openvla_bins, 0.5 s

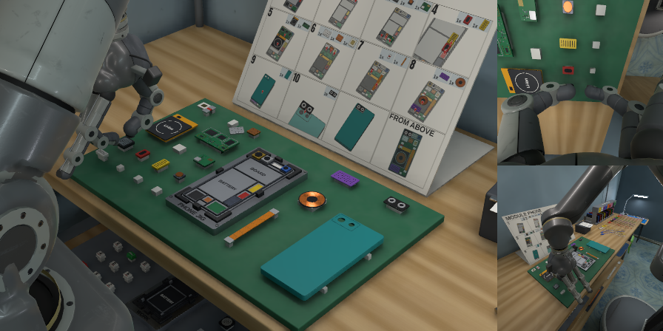R -198 -43 1226, 3 83 55, -71 41 -58, 13, tips 0 -19 158, 30 125 157, 0 17 160, -30 125 157. Base. Camera 692, -2 -83 -55

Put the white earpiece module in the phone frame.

102 132 134 128 128 128 22 128 128 128 128 128 128 128 128 128 128 128 128 128 128 128
